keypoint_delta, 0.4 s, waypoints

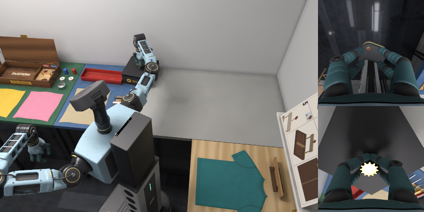R -168 1172 1475, -5 100 0, 44 2 -90, 0, tips 20 -8 127, 19 3 128, -19 16 129, -19 -22 130. L -652 1168 728, 0 100 0, 16 0 99, 30, tips 19 23 131, 19 -23 131, -19 -23 131, -19 23 131. Base. Camera 1279, -2 74 68, 100 3 0

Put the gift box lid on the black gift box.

R500511500500501500500501500t499510495i500481487m500474487r500528488 L500500500501500505500500496i500500500m500500500r500501500 B500500500
